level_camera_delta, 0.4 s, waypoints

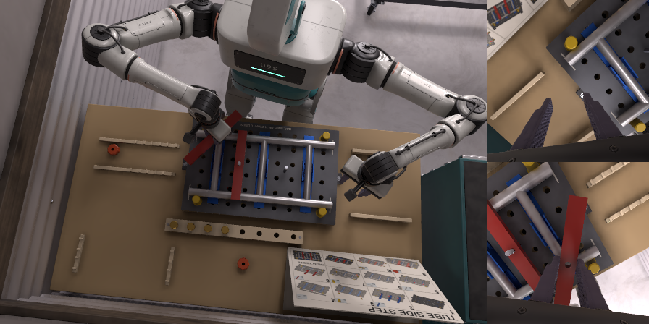R -102 1166 373, -1 100 0, -70 -1 71, 30. L 325 1159 211, 0 100 0, -79 0 61, 56. Base. Camera 2110, -1 97 24, 100 1 0

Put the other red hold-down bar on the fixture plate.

R644488440500447498471 L500500500500500500500 B500500500
